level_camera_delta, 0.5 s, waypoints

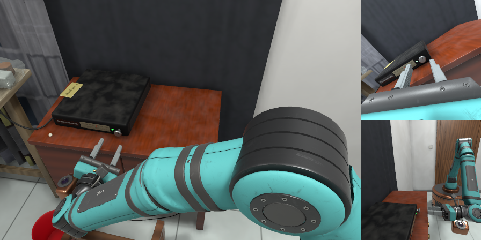R -207 646 555, 20 0 98, 92 34 -19, 46. Camera 1337, 0 69 72, 100 0 0

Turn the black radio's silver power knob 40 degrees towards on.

R491486450500500500500
